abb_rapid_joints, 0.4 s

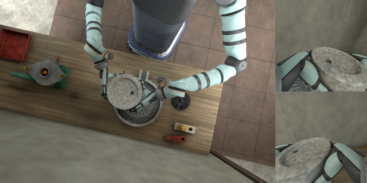R joints 46 16 -20 92 61 -63 75, 600 26 149, -1 85 -53, 100 0 -2, 81, tips 13 -32 88, 18 111 89, 4 109 91. L joints 48 53 -38 99 77 -36 75, 596 107 152, 4 -85 -52, -100 -5 0, 81, tips 14 32 89, 17 -112 88, 3 -111 91. Torso joints 213. Base. Camera 630 139 1076, -6 -2 -100, -47 88 1
T_ROB_R: MoveAbsJ [46.3,16.3,-20.4,91.8,61.1,-63.3,74.8], vmax, fine, tool0;
T_ROB_R: g_MoveTo 80.6;
T_ROB_R: Set_thumb [13.1,-32.1,87.8];
T_ROB_R: Set_index [18.0,111.3,88.7];
T_ROB_R: Set_middle [4.0,109.2,91.2];
T_ROB_L: MoveAbsJ [48.0,52.6,-38.2,99.1,76.7,-36.2,75.5], vmax, fine, tool0;
T_ROB_L: g_MoveTo 80.6;
T_ROB_L: Set_thumb [13.6,31.8,88.5];
T_ROB_L: Set_index [17.1,-112.1,87.9];
T_ROB_L: Set_middle [3.2,-110.7,91.1];
Set_torso [213.3];
Set_base [0.0,0.0,0.0];

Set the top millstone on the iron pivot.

T_ROB_R: MoveAbsJ [53.5,11.6,-29.1,85.2,49.7,-57.0,84.1], vmax, fine, tool0;
T_ROB_R: Set_thumb [25.0,-28.1,90.8];
T_ROB_R: Set_index [27.9,78.6,101.5];
T_ROB_R: Set_middle [4.0,105.2,93.2];
T_ROB_L: MoveAbsJ [48.3,57.0,-36.4,92.2,103.2,-37.8,49.9], vmax, fine, tool0;
T_ROB_L: Set_thumb [27.6,26.9,90.5];
T_ROB_L: Set_index [27.0,-79.1,101.9];
T_ROB_L: Set_middle [4.0,-106.3,93.7];
Set_torso [214.2];
